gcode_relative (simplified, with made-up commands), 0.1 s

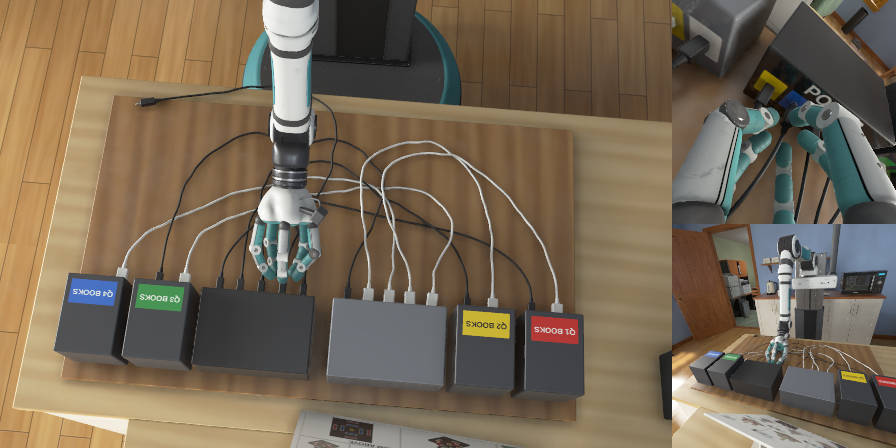R 720 -81 58, 87 0 -50, -15 -95 -26, 29, tips 0 -22 146, 21 -6 147, 13 18 147, -13 18 147, -21 -7 147. Base. Camera 1075 31 1412, -31 -2 -95, -7 100 0

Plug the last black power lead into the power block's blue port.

G91 G1 X2.1 Y-0.1 Z0.3 A0.0 B0.0 C0.0 S18.1
M100 (thumb) 0.0 6.7 -2.0
M100 (index) -8.0 2.4 -3.8
M100 (middle) -4.3 -6.1 -3.9
M100 (ring) 5.3 -6.2 -3.9
M100 (little) 7.6 2.5 -3.8
